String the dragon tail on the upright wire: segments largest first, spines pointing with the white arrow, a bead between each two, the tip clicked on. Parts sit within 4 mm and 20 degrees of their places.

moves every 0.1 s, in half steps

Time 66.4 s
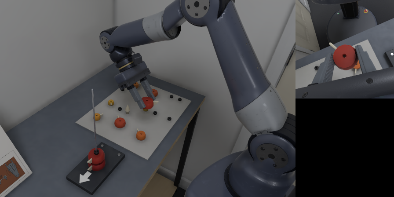C537 R512627410550575457434500425043e538537390

R476460463500560500500
R476462463500558500500
R474462462500560500500
R474462462499560503500
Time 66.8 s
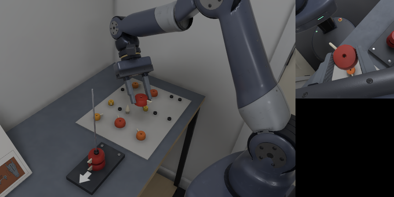C537 R506619402526576440408501461043e545531388

R475462464499560503500
R475462464500560500500
R475462464500560500500
R476462466500560500500
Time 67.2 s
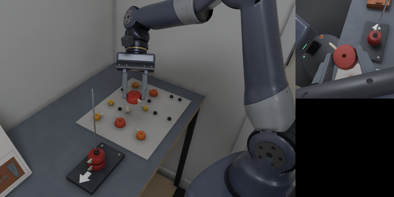C537 R499611395496576435400500506043e555523382

R474462467500562500500
R473462465501560502500
R474462467501560502500
R474462467500560500500
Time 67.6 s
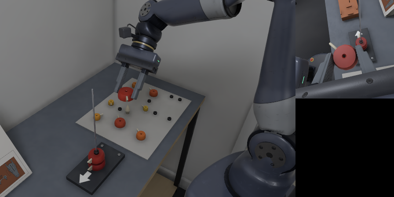C537 R494603388470576442411500545043e567516370

R474462467500558500500
R474460467501558502500
R472456463501558502500
R471454462500550500500
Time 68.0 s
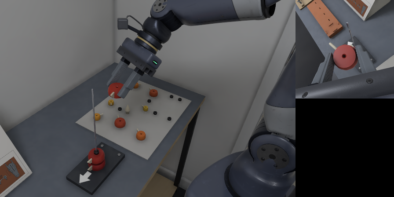C537 R487594380446576464444500583043e580512356

R475458464500532500500
R482466471498514501500
R490478485
hold
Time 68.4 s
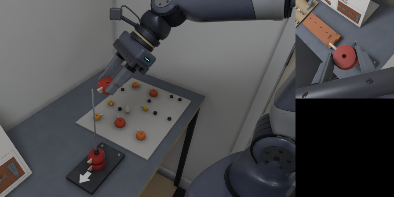C537 R482587373441575472457500590043e586512352

hold
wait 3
R501500502
hold
R501500502
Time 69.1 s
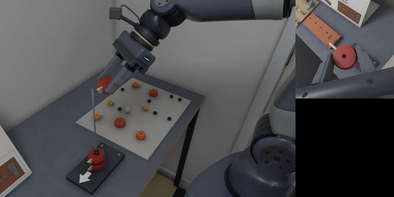C537 R482587374441575472457500590043e586512352

hold
hold
R483500506
R464500511
R460504511
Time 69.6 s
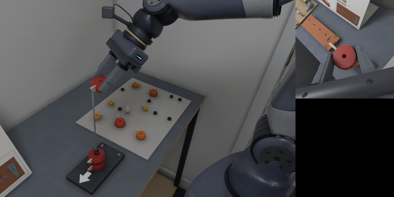C537 R478587375441575472457500590043e582512354

R465504508
R478504507
R490504504
R497506502
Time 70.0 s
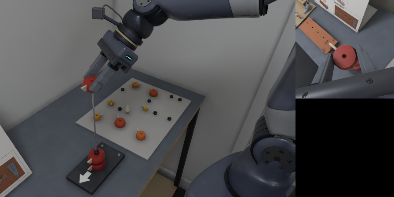C537 R472588376441575472457500590043e577512356

R501512502
R503522501
R503532501
R503550501
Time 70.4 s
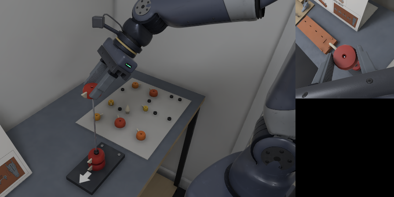C537 R472593376441575472457500590043e575513357

R503566501
R500582500
R500594500
R501598502
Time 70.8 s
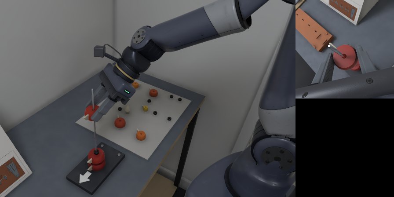C537 R473614376441575472457500590043e567515362

R501598502
R501598502
R501598502
R501588502
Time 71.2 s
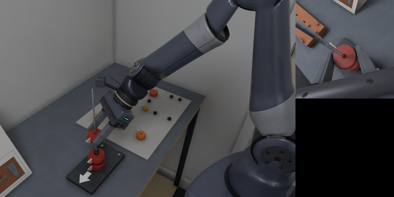C537 R473635377441576472457500590043e552520369

R500576500
R501554502501500502500
R501536502
R501516502
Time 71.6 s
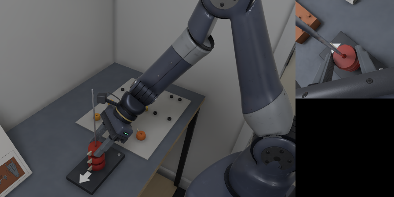C537 R473647377441576472457500590043e543527374

R500502500
R500500500
hold
R500500500500500500515
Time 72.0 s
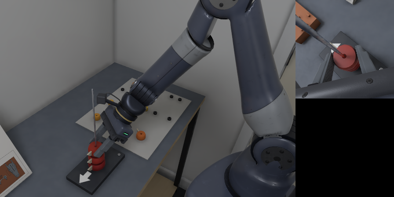C537 R473646377441576472457500590044e542527374

hold
hold
hold
R506498501
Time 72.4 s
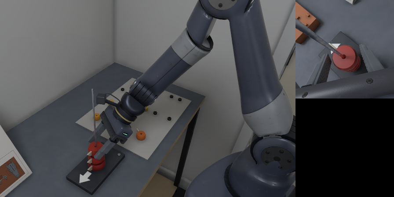C537 R473647377441576472457500590058e542527374

R520492509
R538486519
R554486537500502500500
R566488555
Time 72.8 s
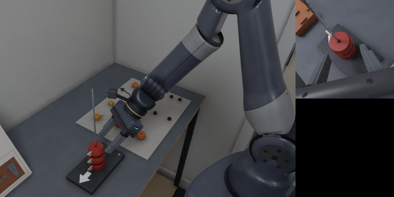C537 R482644383440576473458500591058e547525376

R567494572500502500500
R561500582500504500500
R557506587
R557508590500504500500
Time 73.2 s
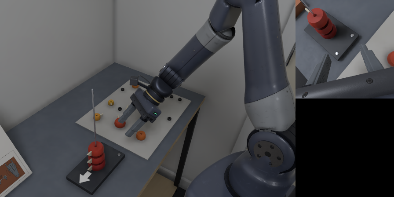C537 R495645401440575474460500592058e555524385

R555508591500504500500
R555508591500504500500
R552508590500504500500
R552508590502504499500
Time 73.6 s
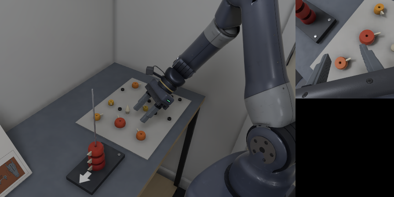C537 R507647421438575476463500593058e561528396

R553512592501506497500
R553514587
R551520584500504500500
R546524577
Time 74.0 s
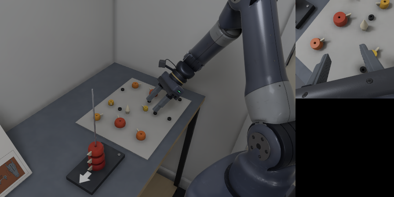C537 R519650440438575477466500594058e568534408

R534522557
R523520540
R512512519
hold
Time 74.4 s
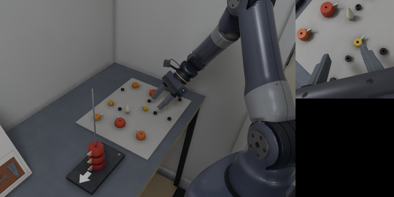C537 R523654447438575477466500594058e570539414

hold
R500498500
hold
R499506498500500500474
R496518493
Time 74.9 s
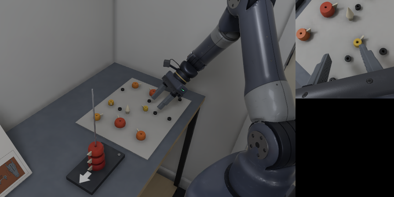C537 R523655447438575478466500594052e570539415

R494530494
R496542498
R499542498
R501534497
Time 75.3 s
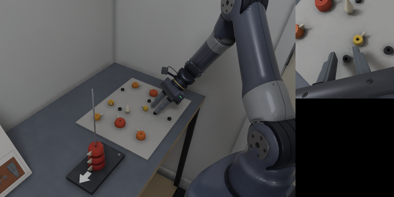C537 R522663446438575477466500594032e568544419

R502520499
R502508499
hold
hold
hold
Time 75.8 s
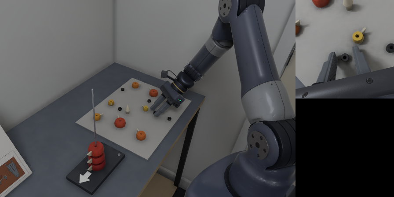C537 R522666446438575478466500594032e568546420

hold
hold
R501498497
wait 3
R500498500500500500468
hold
hold
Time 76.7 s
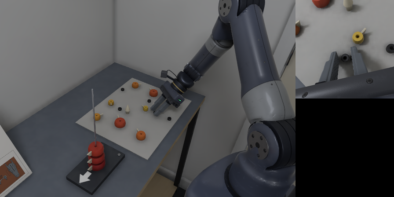C537 R522666446438575477466500594021e568546420

hold
hold
hold
R502488499
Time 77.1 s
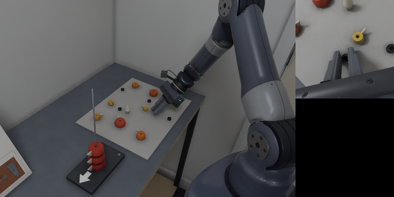C537 R522665446438575477466500594015e568546420

R501466497
R498442494
R494418487
R486408474
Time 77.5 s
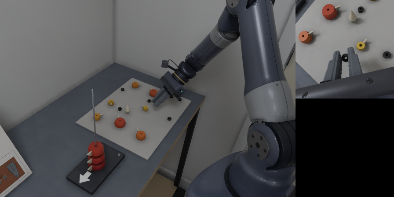C537 R521651444438576478466500594015e569538413

R475408457500498500500
R465414444500496500500
R459420436500494500500
R458428430
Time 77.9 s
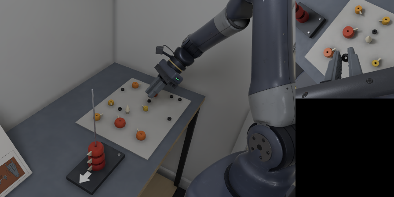C537 R512633432439576476464500593015e569525396

R455432425498496501500
R452434424498494501500
R452434424500494500500
R453436426500496500500
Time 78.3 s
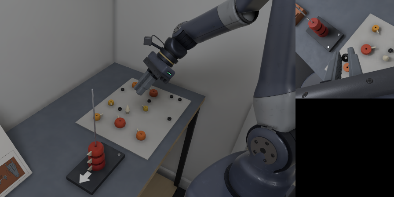C537 R501618415440576475461500592015e570518379

R453436426499496503500
R455436425498494501500
R454434423500494500500
R453436426500496500500
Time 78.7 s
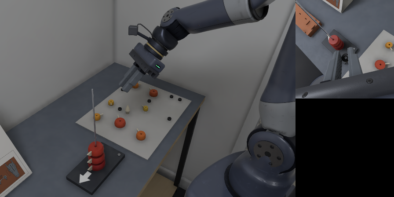C537 R490604399441576473457500590015e574514365

R454436427498496501500
R454436427498494501500
R456440431
R464448443
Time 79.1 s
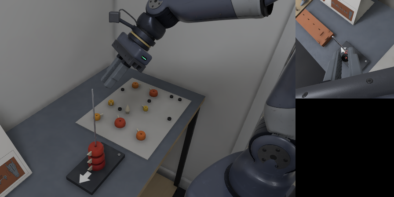C537 R480591383442576471455500589015e578512357

R472460456
R484476475
R494490490
hold
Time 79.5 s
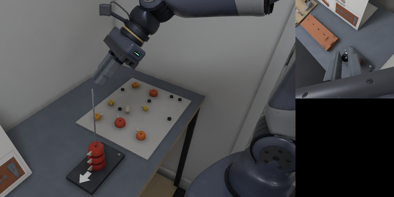C537 R477587378442576470455500589015e580512356

hold
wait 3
R502500503
hold
hold
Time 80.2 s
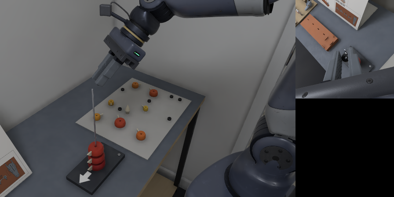C537 R477587379442576470455500589015e579512356

hold
R494500494
R485502491
R482502490
R486502492
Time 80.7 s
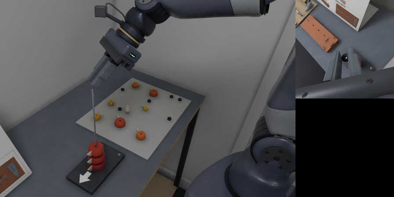C537 R474587377442576470455500589015e578512356

R491504494
R496506498
R500510500
R503512501
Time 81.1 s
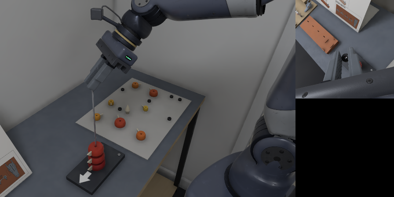C537 R472589376442576470455500589015e576512357

R503518501
R501528502
R501546502
R501560502
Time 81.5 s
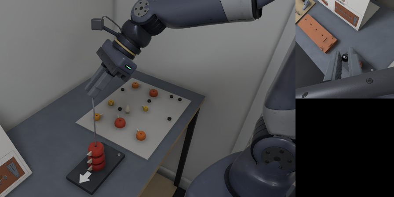C537 R472596376442576470455500589015e573513358

R502572499
R502584499
R501590502
R501592502501500502500
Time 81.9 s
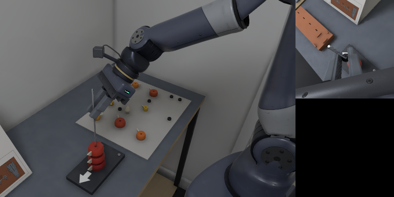C537 R472614376442576470455500589015e564515363

R501594502
R501588502
R501580502
R501566502
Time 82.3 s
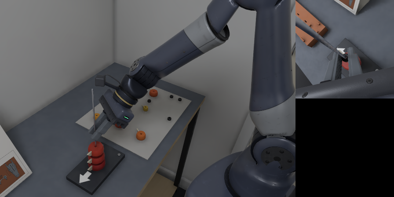C537 R473634376441576471455499589015e551521370

R501546502
R501532502
R501514502
hold
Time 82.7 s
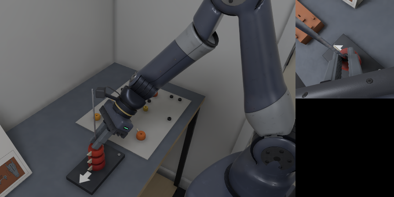C537 R473641376442576470455500589015e546524373

hold
R501502502500500500540
R500500500500500500540
R500498500500500500540
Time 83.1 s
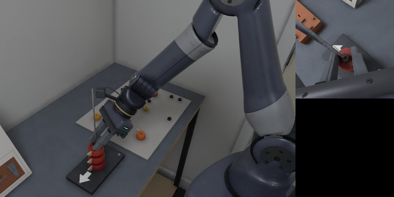C537 R473642377442576470455500589031e546525373

hold
hold
hold
hold
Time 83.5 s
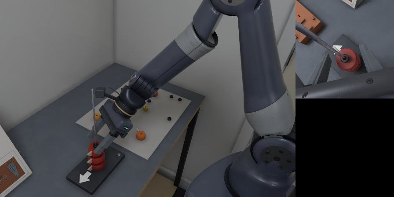C537 R472641377442576470455500589057e546524373

hold
R506498501
R519498507
R534496516
R551494529500510500500
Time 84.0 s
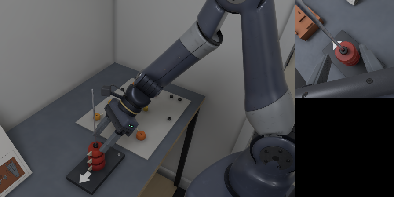C537 R478641379441576471456500590057e548524374

R563492543500522500500
R558496558500536500500
R548504572500548500500
R530514581500554500500
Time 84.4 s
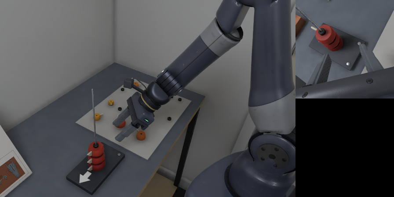C537 R489641392435575489484500599057e556520375

R514518586500554500500
R505522587500554500500
R500524585503552501500
R497524578502548499500
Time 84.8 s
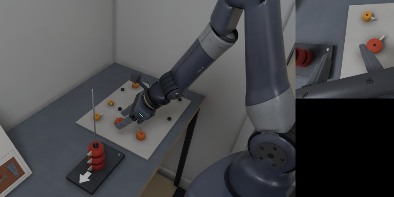C537 R491646411436575515523500597057e553523380

R496522569500542500500
R497522563500536500500
R498524560502530499500
R498522549503518501500
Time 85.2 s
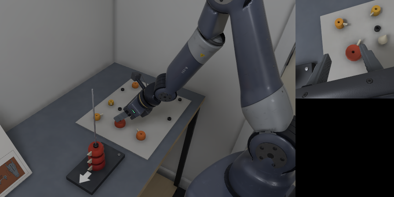C537 R490652424442576530546500589057e548528385

R497518537
R499510522500502500500
hold
hold
hold
